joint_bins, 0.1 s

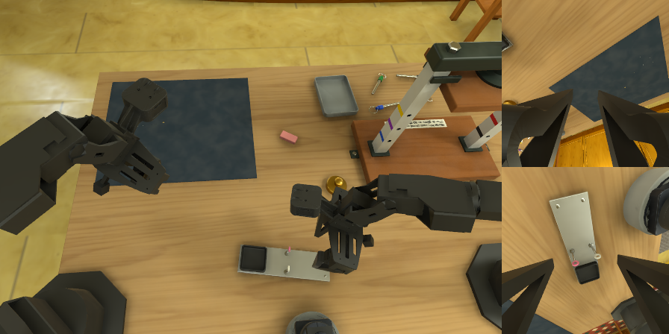R joints 72 13 98 17 54 -7, 155 -17 870, -14 33 -93, -93 28 24, 66. L joints 43 -26 116 -7 69 6, 289 285 990, 33 -16 -93, 62 78 9, 26. Camera 19 139 1472, 47 -6 -88, -7 -100 3

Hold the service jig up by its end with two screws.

132 131 134 126 116 115 255 119 140 121 137 125 150 101
